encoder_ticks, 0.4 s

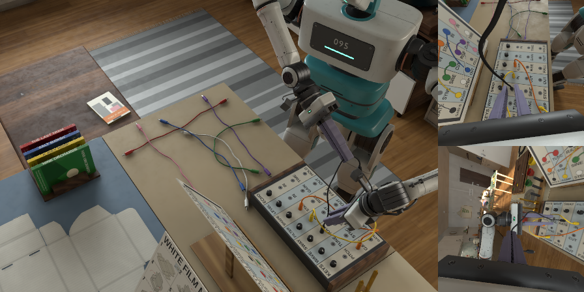R joints 136 2 -132 106 -59 -12 -76, 451 201 346, 28 85 -46, -14 -43 -89, 2. L joints 70 53 -71 83 106 -79 -68, 508 227 144, -3 -50 -87, -100 5 0, 19. Torso joints 381. Base. Camera 1320 452 1325, -53 -41 -75, -62 79 0
3596,2072,546,3251,1372,1912,1185,2,2849,2656,1237,2997,3252,1149,1279,19,381,0,0,2048

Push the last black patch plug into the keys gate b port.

3596,2073,546,3251,1371,1914,1186,0,2974,2665,1252,2991,3306,1034,1327,18,380,0,0,2048
